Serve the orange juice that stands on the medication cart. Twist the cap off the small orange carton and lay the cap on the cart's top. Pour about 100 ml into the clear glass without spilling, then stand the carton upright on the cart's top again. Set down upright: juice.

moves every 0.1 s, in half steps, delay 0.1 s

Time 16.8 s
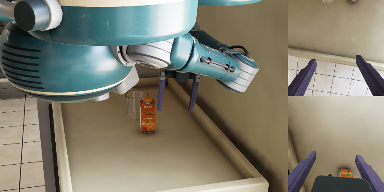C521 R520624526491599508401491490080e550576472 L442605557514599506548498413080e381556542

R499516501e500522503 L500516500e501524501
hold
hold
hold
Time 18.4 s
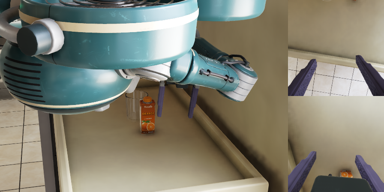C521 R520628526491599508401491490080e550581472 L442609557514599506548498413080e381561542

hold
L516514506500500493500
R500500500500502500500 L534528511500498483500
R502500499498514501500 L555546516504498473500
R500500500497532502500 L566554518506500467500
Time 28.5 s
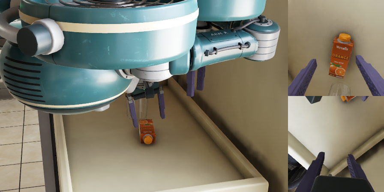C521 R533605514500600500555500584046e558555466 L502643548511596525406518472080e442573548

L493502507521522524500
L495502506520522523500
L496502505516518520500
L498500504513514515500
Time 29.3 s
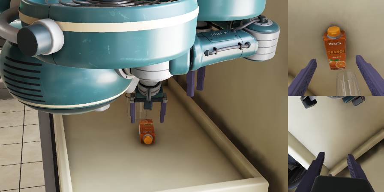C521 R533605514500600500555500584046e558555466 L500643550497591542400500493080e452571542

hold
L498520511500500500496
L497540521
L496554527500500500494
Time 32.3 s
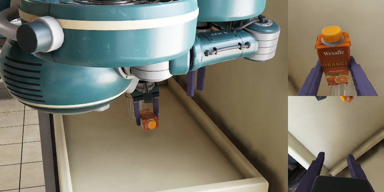C521 R533605514500600500555500584046e558555466 L501645553508596528404516475047e443572547

L506488491478476474500
L506486491478476474500
L505486489479476476500
L504486492479476476500
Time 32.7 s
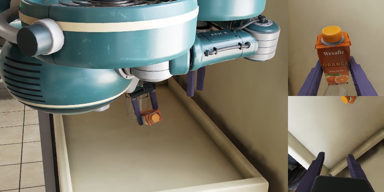C521 R533605514500600500555500584046e558555466 L502643551522596515414527456047e435573550

L504488492478476474500
L506488491478476474500
L506486491480476475500
L507486493479476476500
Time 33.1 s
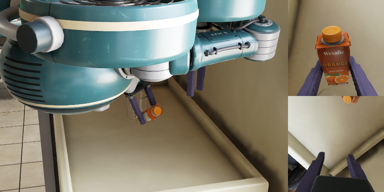C521 R533605514500600500555500584046e558555466 L503641549537593506428532438047e426576551

L505488494478476474500
L505490494478478474500
L504490492479478473500
R498500501 L505490494480476475500
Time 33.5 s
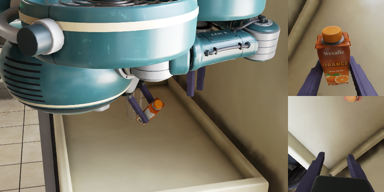C521 R533605514500600500555500584046e558555466 L504638548552585500446533423047e418579551

R489500512 L505490494479476476500
R476502526 L505492494478476474500
R462504543 L505492497478476474500
R451504553 L504494495478476474500
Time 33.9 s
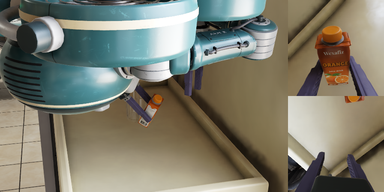C521 R531605516500600500555500584046e557555469 L505637547567575498465528411047e410583549

R442504561 L505494497479476476500
R440506565 L504494495480476475500
R439506566 L504492495479476473500
R440506565 L504494495478478474500
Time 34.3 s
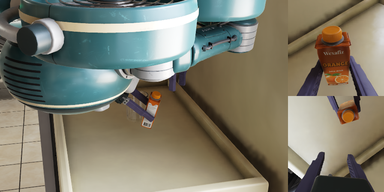C521 R520606528500600499555501584046e549555481 L506636546579562500485519403047e404589544

R444504563 L505494497479478476500
R449504557502500499500 L503494498481480476500
R460504544 L503496498485482481500
R469502533 L502496499489488488500
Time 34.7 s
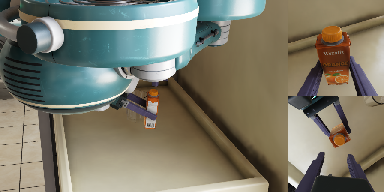C521 R508607540500600499555501584046e536555493 L507635545588547505502506400047e400596538

R484500518 L502498499494492495500
R494500509 L500498500498498497500
hold
hold
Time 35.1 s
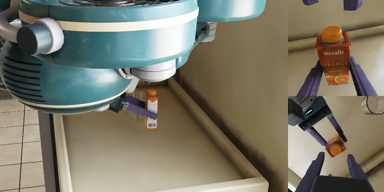C521 R504608544500600500555500584046e531554496 L507634545590543508509500400047e398599534

hold
R499520498500498500497
R497540499500498500497
R497548499498498501500
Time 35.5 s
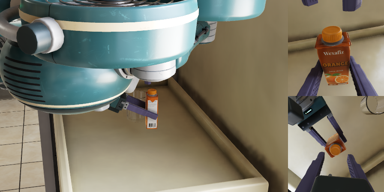C521 R504609544500600500555500584046e531555496 L507634545590542507508500400047e398599534

R498540501
R500526500
hold
hold
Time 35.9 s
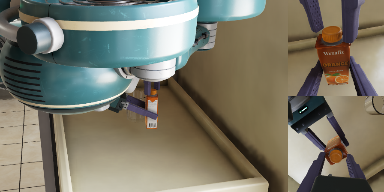C521 R504617544500600499554501584043e531559496 L507634545590543507508500400047e398599534

R500498500502500499460
R500498500500500500460
R500500500500500500466
hold
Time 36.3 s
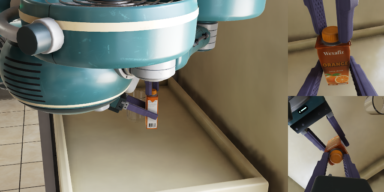C521 R504617544500600500554500584027e531559496 L507634545590542507508500400047e398599534

hold
hold
R500500500500480500500
R500500500500460500500
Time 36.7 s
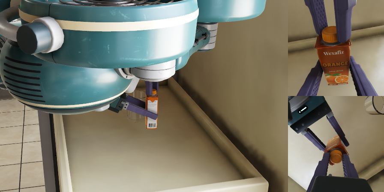C521 R504617544500600500554500584026e531559496 L507634545590543507508500400047e398599534

R500500500500438500500
R500500500500422500500
R500500500500408500500
R500500500500400500500
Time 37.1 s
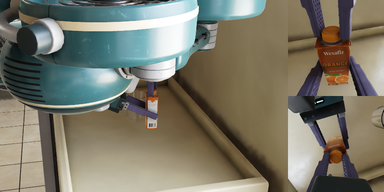C521 R504617544500600500520500598026e531559496 L507634545590543508509500400047e398599534

R500500500500396500500
R500500500500394500500
R502500499500396500500
R502500499500396500500
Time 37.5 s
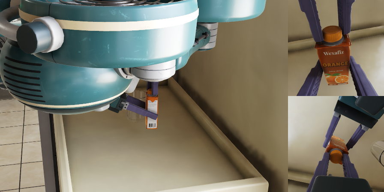C521 R504617544500600500452500588026e531559496 L507634545590542507508500400047e398599534

R502500499500398500500
R500500500499396498500
R500500500499396498500
R502500499499396498500
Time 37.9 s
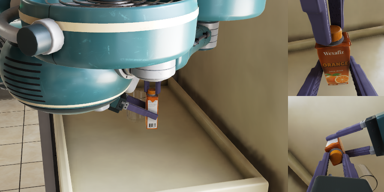C521 R504617544500600501406499534026e532559496 L507634545590542507508500400047e399599534

R502500499499396498500
R502500499499396498500
R502500499499396498500
R502500499499396498500
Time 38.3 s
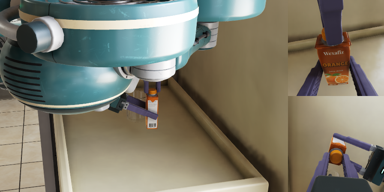C521 R504616544499600501407499464026e532558496 L507634545590542507508500400047e399599534

R502500499499396498500
R502500499499396498500
R502500499501396497500
R502500499501396497500
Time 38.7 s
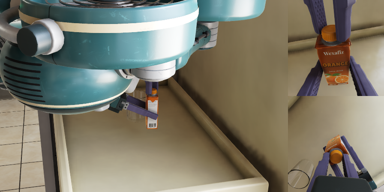C521 R504616544499600500454499411026e532558496 L507634545590542507508500400047e399599534

R503500501499396498500
R503500501499396498500
R503500501502396499500
R502500499502396499500
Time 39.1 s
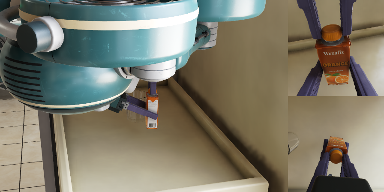C521 R504616544499600500523500403026e531558496 L507634545590543507508500400047e399599534

R502500499501396497500
R500500500499396498500
R501500502500396500500
R501500502500398500500
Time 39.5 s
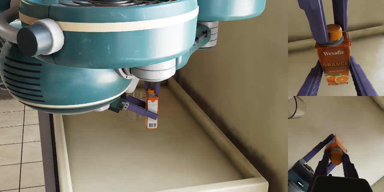C521 R504616544499600500581500442026e531558496 L507634545590542507508500400047e399599534

R500500500502414499500
R500500500502434499500
R500496500500462500500
R500494500
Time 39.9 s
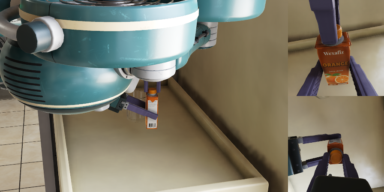C521 R504616544500600500600500498026e531558496 L507634545590543507508500400047e399599534

hold
R500498500
hold
hold
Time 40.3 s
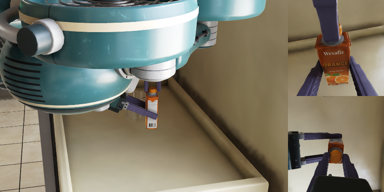C521 R504615544500600499600500504026e531557496 L507634545590542507508500400047e398599534

R502482492500504500500
R505470479500510500500 L499498503
R514482457500520500500 L496492515499496498500
R518514442500528500500 L491484530496492498500
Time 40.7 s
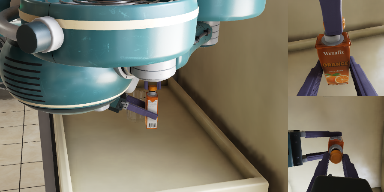C521 R504612542500600500600500501026e533556495 L507634545590542507508500400047e398599534

R514560454500522500500 L487474548494488499500
R507594478497512499500 L484468562493486500500e488466525
R501614494 L479462572492484498500e489460530
R499618498 L478460581489482498500e486458526
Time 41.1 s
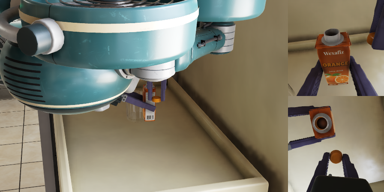C521 R507622534500600500599500487026e540561490 L505630553590542512515496401047e397595537

R500616500 L479464572491484497500
R500610500 L484468565493486497500
R500598500 L486474551494488499500
R499580503 L490480538494492499500
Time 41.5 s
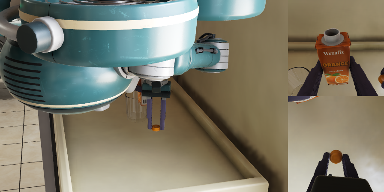C521 R507645534500600499599500487026e538573490 L501623567589542519526490404047e395588541

R501556502 L495488521497496499500
R500536500503500501514
hold
R500506500
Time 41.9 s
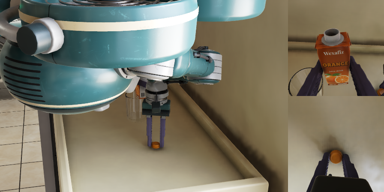C521 R507658534500600499599500487026e534579489 L499620573588542522529487405047e394585543

hold
hold
hold
hold
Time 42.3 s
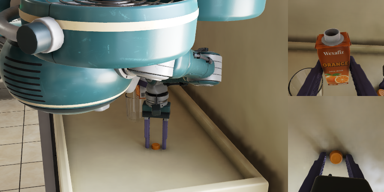C521 R507659534500600500599500487040e535580489 L499620572588542522529487405047e394586543

hold
R500478500 L501510502485492496500
R500456500 L501520502467484494500
R508430497502500499500 L501526497445474494500
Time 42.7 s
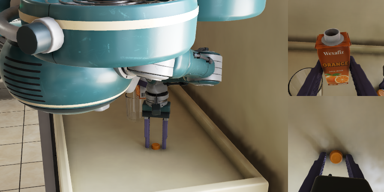C521 R507657534500600500599500487040e535579489 L499621573588542522531484406047e395586542

R516418492503500498500 L498528497432464496500
R539418479508500494500 L501530494421456498500
R560432464513500491500 L507530495418454500500
R576446455517500489500 L515526497419450502500e537524497
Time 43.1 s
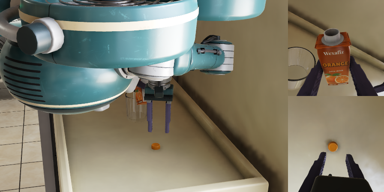C521 R510642532501600504599499487040e542571486 L499627572585549521549446431047e397592540

R580454450517500489500 L519520499423450501500
R582456449517500489500 L519508504435454496500
R583456451518500488500 L519500506446460491500
R579458453518500488500 L517496508456466489500
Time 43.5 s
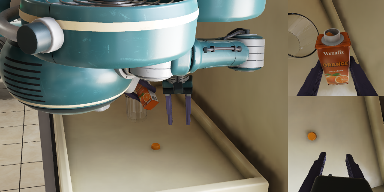C521 R526632523509598516599493487040e556564471 L503631572578560519562423486047e405596539

R573462455517500489500 L516494509463470492500
R558470465512500492500 L510494508471476493500
R545476474508500494500 L510492508477482494500
R524486489505500497500 L506494505482486495500
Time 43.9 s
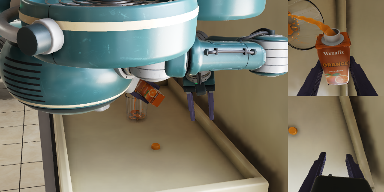C521 R540624514516595527598488486040e562560452 L506630573577560519557420521047e409599538

R509494496 L507492507482486495500
R502500499 L506494505485488496500
L506494505488490496500
L502496503492492498500
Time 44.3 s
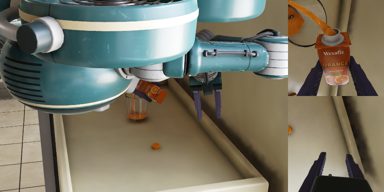C521 R543622512517594530598487485040e563560448 L507629574578560519551422536047e411599538

L502498503494494499500
L501498502497498499500
hold
hold
